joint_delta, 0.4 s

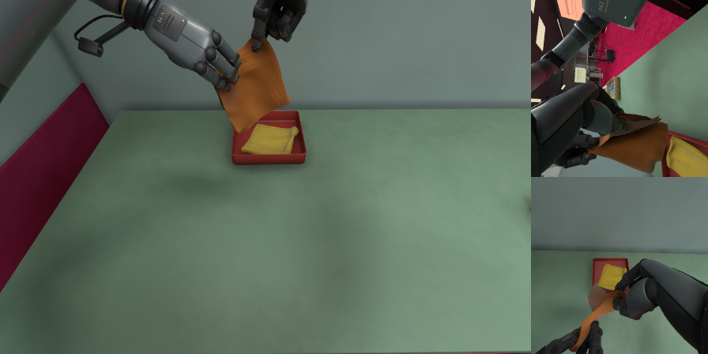R joints 125 50 -96 89 114 -74 98, 603 11 361, -19 43 -88, 82 -42 -39, 0, tips 16 39 122, 24 54 123, 6 45 63, -14 43 56. L joints 62 60 -25 106 122 -80 -86, 543 74 322, 46 -45 -77, 69 72 -1, 0, tips 16 -39 125, 24 -52 126, 6 -53 126, -13 -48 121. Torso joints 584. Base. Head 0 49. Camera 129 0 537, 66 0 -75, 0 -100 0

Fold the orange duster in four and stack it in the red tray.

R500501499504499502502503t501488501i501511501m500500506r500498506 L499500500501500500500500t503474489i499515494m500509495r500501500 B500500500
